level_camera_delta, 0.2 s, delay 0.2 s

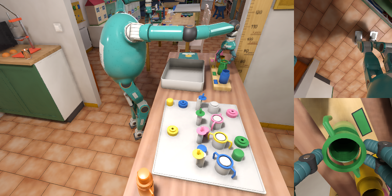R 522 517 1061, 0 100 0, -77 0 64, 52, tips 0 -34 145, 12 35 146, -12 34 146. L -1 376 1721, 0 100 0, 35 -1 -94, 126, tips 0 75 145, 12 -74 147, -12 -74 147. Base. Camera 1475, -4 61 79, 100 6 0

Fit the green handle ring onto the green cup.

R500510500500500500485t500513497i500489498m500490498 L500500500 B500500500
